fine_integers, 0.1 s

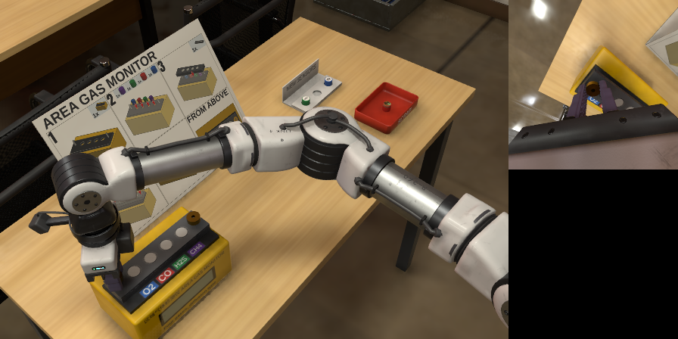R 787 275 148, 1 1 -100, 74 -68 0, 23. Base. Camera 276 502 925, 45 -51 -73, -77 -63 -4
78746,27454,14817,-28721,-12615,-154,2323,0,0,0

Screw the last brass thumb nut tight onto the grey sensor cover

78637,27473,15018,-28717,-12606,-153,1241,-3,6,0
